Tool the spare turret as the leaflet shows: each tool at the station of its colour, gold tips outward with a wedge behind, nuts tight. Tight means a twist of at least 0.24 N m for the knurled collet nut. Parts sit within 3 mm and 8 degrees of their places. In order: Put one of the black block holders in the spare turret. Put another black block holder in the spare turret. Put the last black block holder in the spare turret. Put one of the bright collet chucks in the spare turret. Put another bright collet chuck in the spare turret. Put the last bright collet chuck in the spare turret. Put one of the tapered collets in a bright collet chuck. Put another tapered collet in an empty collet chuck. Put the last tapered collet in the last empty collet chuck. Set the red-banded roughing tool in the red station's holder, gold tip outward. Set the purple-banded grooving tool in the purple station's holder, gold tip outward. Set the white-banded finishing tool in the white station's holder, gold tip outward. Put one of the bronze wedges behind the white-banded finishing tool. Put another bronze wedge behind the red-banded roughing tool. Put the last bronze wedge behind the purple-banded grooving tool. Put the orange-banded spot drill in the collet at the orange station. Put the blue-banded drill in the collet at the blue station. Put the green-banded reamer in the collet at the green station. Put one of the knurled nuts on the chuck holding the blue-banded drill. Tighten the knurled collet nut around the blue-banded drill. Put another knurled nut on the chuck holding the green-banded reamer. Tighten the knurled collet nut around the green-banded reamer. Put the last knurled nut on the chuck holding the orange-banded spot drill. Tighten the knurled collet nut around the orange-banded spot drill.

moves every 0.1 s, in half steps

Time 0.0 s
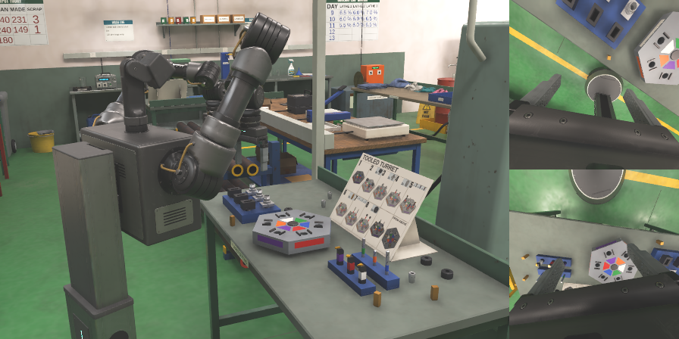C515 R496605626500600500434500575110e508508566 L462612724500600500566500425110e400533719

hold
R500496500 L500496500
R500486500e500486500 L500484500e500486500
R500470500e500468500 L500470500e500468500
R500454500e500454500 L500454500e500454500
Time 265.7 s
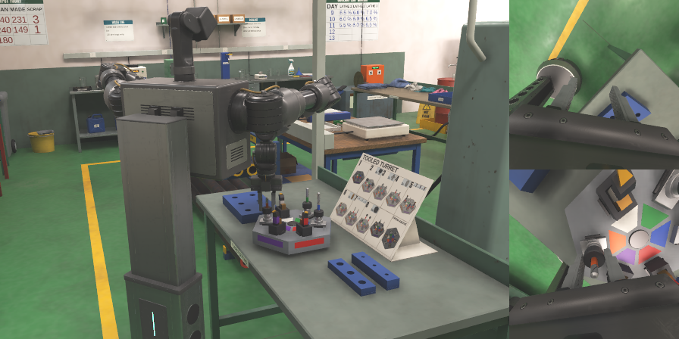C515 R509663681500600501598500480034e559558681 L412635769500600500571500571058e358544751

R498504499499624502500
R498504499501624503500e508512497
R498504499501624503500
R498504499501624503500
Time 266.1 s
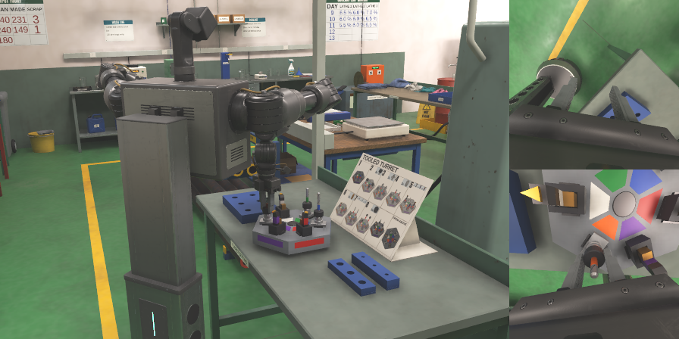C515 R509663681501600501552500415034e559559681 L412635769500600500571500571058e358544751

R497504501501622503500e506512496
R497504501501622503500
R497504501501622503500
R497504501502624501500e505512498
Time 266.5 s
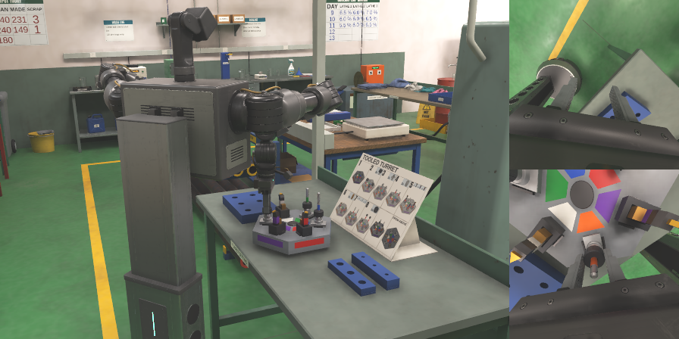C515 R509663681501600500485500401034e560561680 L412635769500600500571500571058e358545751

R497504501502624501500
R497504501502622501500
R497504501502616501500e503508499
R499504502502578501500
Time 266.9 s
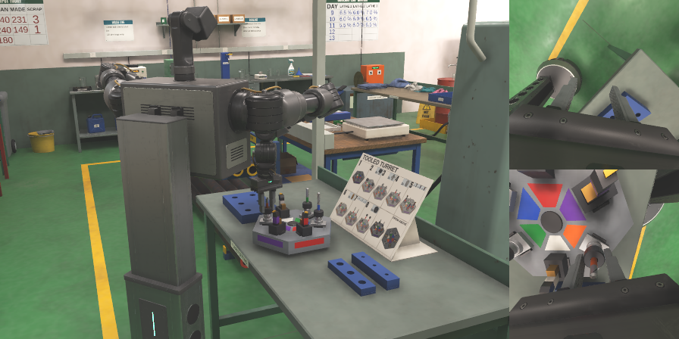C515 R509663681500600500413500451034e561563680 L412635769500600500571500571058e358544751

hold
hold
hold
R499504502502502501511
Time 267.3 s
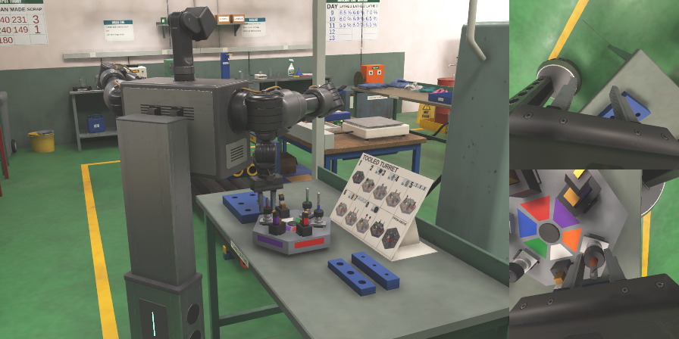C515 R509663681500600500406500465034e561562680 L412635769500600500571500571058e358544751

hold
hold
R500502500500500500500
R498498499500492500500
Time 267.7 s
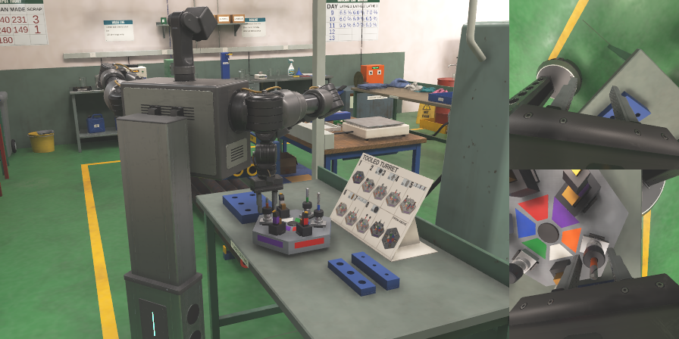C515 R509664681500600501406500466045e561563679 L412635769500600500571500571058e358544751

R498498499500456500500
R500500500500416500500
R500500500501390498500
R500500500501382498500e493490506
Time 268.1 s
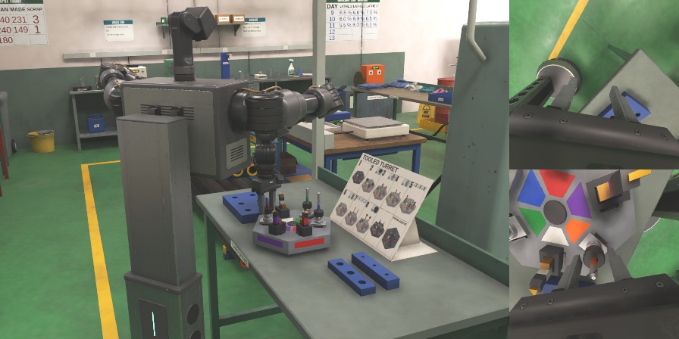C515 R509664681500600501438501422045e561563680 L412635769500600500571500571058e358544751

R500500500501382498500
R500500500500382500500
R501498498500382500500e497488503 Le500498500
R501500498500382500500
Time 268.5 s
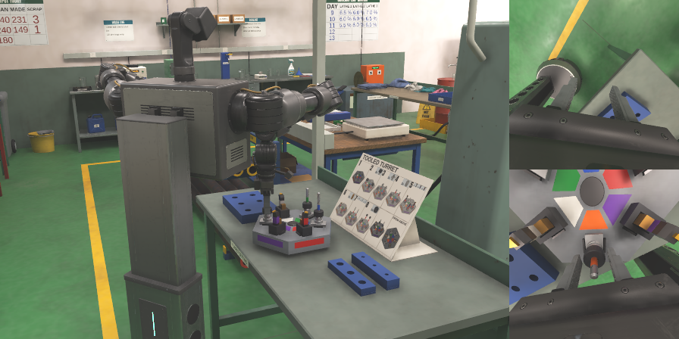C515 R509664681500600501502501400045e560561680 L412635769500600500571500571058e358544751

R500500500501382498500
R500500500501382498500
R500500500501382498500e494490504
R500500500498384499500
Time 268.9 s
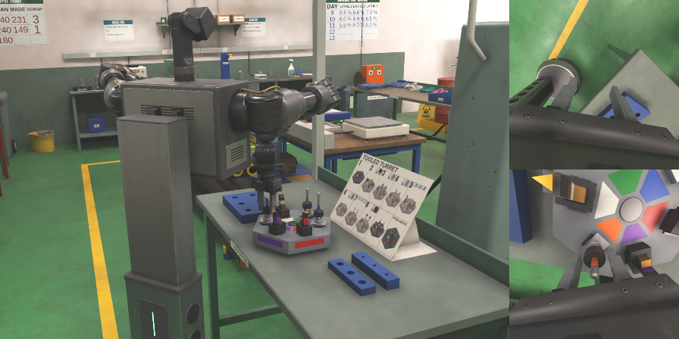C515 R509664681500600501579501439045e559559681 L412635769500600500571500571058e358544751

R500500500500384500500
R500498500500384500500
R501500498501384498500e491488505
R500500500501382498500 Le500498500
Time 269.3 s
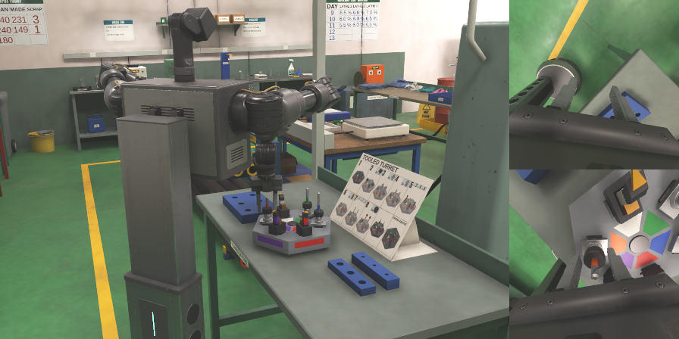C515 R509663681500600501600500502045e558558682 L412635769500600500571500571058e358544751

R500500500500382500500
R500498500500384500500
R501502498500382500500
R501500498501382498500e500502500
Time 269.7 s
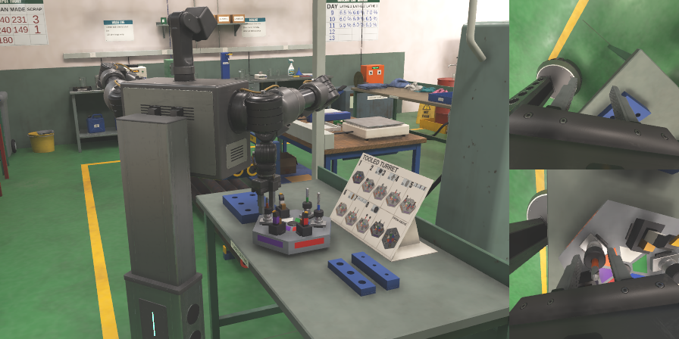C515 R509664681500600501562499579045e558556682 L412635769500600500571500571058e358544751

R502500501501384498500e505512498
R500500500500382500500
R500498500498384499500
R500500500498384499500
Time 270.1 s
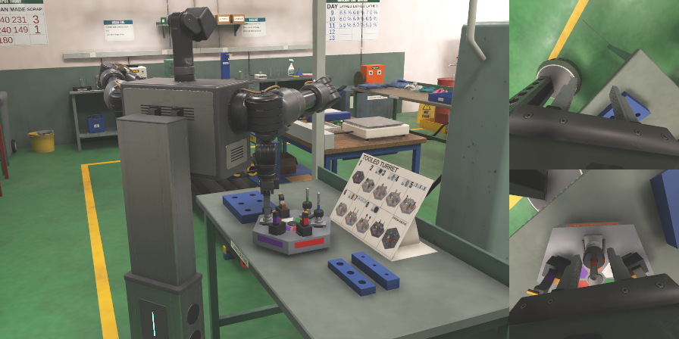C515 R509663681500600501489499599045e558558681 L412635769500600500571500571058e358544751

R500500500501382498500
R500500500500382500500e491490505
R501500498500384500500
R500500500500390500500
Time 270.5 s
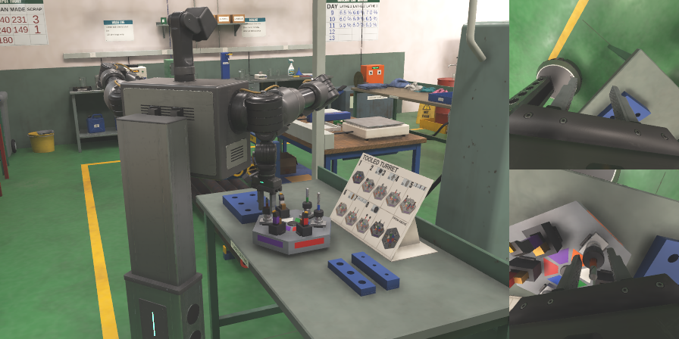C515 R509663681500600501422499562045e557556682 L412635769500600500571500571058e358544751

R501500498500426500500
R500500500500468500500
hold
R500500500
R500500500500500500500
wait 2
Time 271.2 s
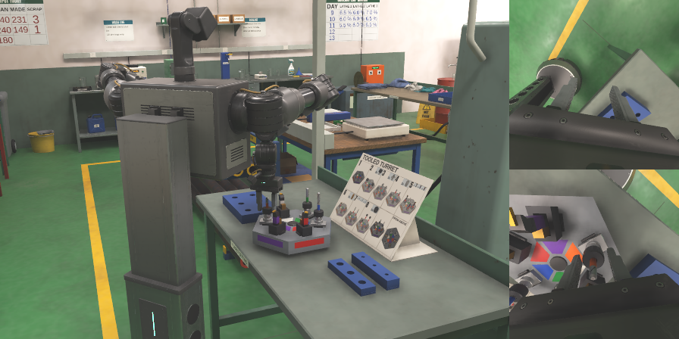C515 R509664681500600501409500543045e557556682 L412635769500600500571500571058e358544751

R501500498500500500460
R501500498500500500460
R501500498500500500460
R500500500500500500460
hold
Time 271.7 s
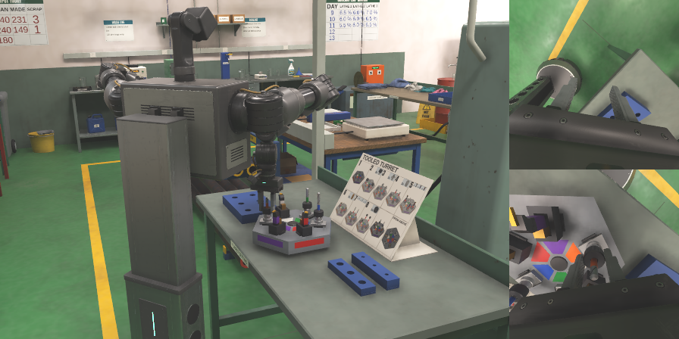C515 R509664681500600501409500542034e557556682 L412635769500600500571500571058e358544751

hold
R500500500500524500500
R500500500500566500500
R500500500500600500500e500504500
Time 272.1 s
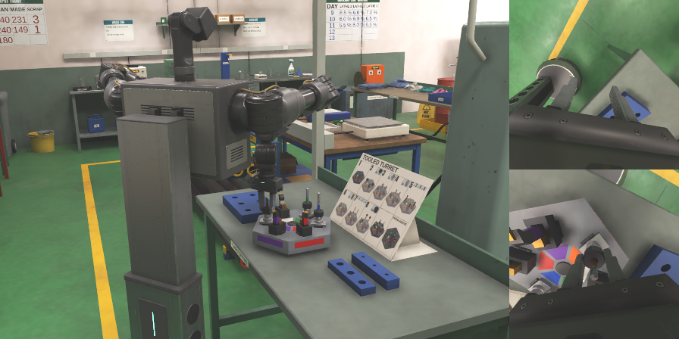C515 R509664681500600501419500558034e558556682 L412635769500600500571500571058e358544751

R500500500500614500500
R498500499500616500500
R498500499500616500500
R499500502502618501500e503506497 Le502500501
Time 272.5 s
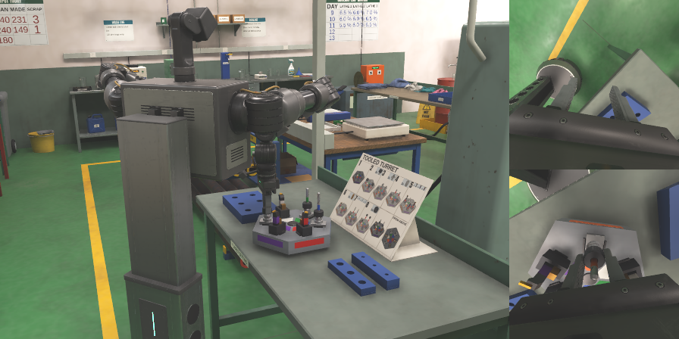C515 R509664681501600501491500600034e558558682 L412635769500600500571500571058e358544751

R499500502501618503500
R499500502501618503500
R498500499502618501500e505506498 Le500502500
R498500499502616501500
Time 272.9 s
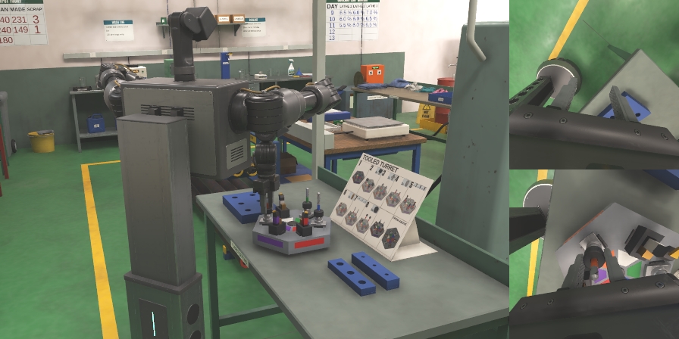C515 R509664681500600501564499576034e559559681 L412635769500600500571500571058e358544751

R498500499502618501500
R497500501499616502500
R499500502501618503500e506506496 Le500500500
R498500499502616501500
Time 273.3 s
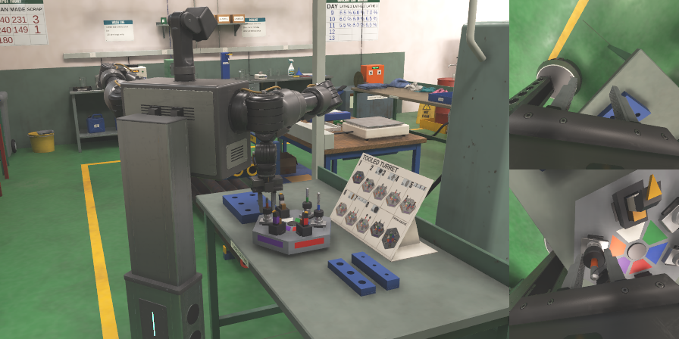C515 R509664681500600501600500509034e560561681 L412635769500600500571500571058e358544751

R498500499502618501500
R498500499499618502500
R499500502499618502500
R498500499501616503500e502504496
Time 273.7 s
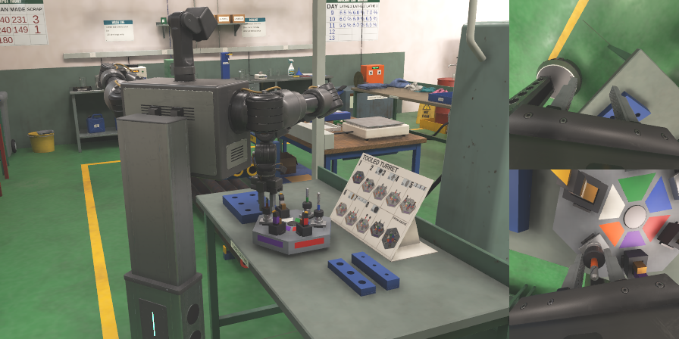C515 R509664681501600500577500436034e561563680 L412635769500600500571500571058e358544751

R498500499502616501500
R497500501502616501500
R499500502501618503500
R499500502501618503500
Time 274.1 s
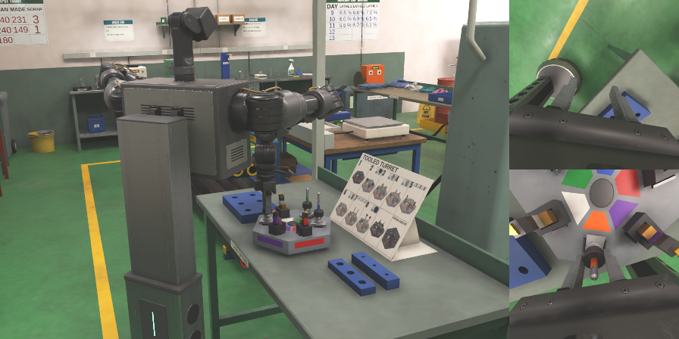C515 R509664681500600500510500400034e561564680 L412635769500600500571500571058e358544751

R499500502501618503500e507506494
R499500502502618501500
R499500502502618501500
R499500502502616501500
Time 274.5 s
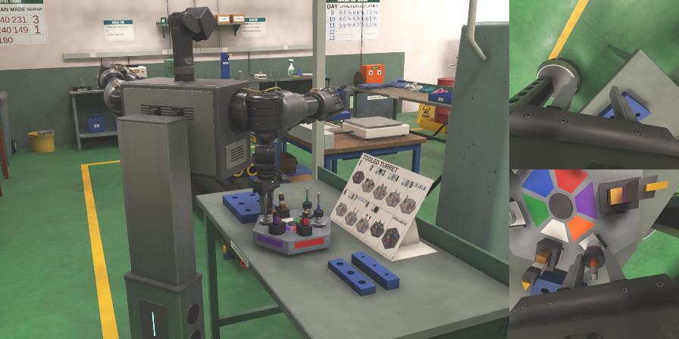C515 R509664681500600500436500423034e562565679 L412635769500600500571500571058e358544751

R500500500502618501500
R500500500502594501500e501502498
R499500502502552501500
hold
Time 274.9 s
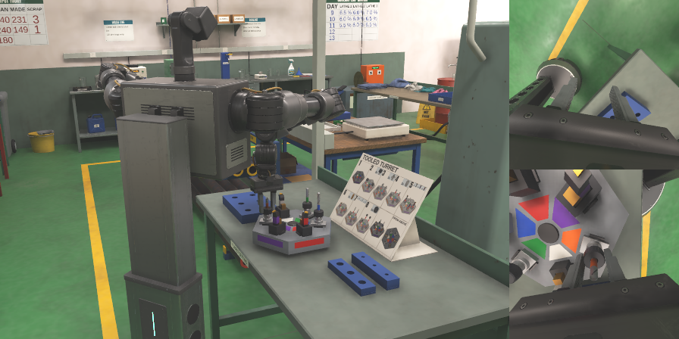C515 R509664681500600500406500465034e563566678 L412635769500600500571500571058e358544751

hold
hold
R498500499501500498511
hold
hold
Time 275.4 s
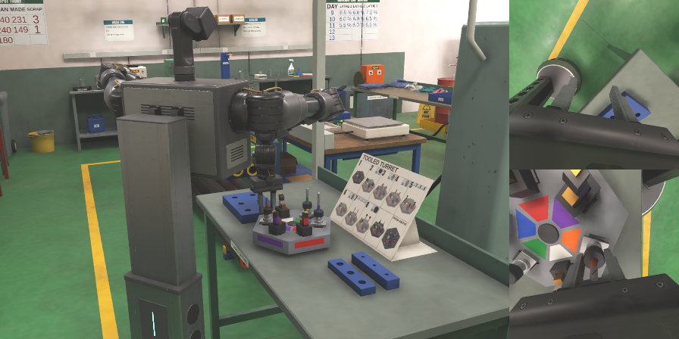C515 R509664681501600500406501466038e562566679 L412635769500600500571500571058e358544751

R500500500502500501500
hold
hold
R501500498500476500500
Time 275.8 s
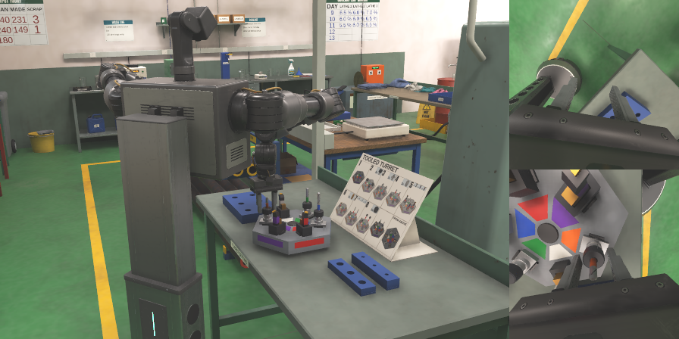C515 R509664681500600501406501466045e563566678 L412635769500600500571500571058e358544751

R500500500500436500500
R500500500498400499500
R500498500499386497500
R500498500501384498500e496490505
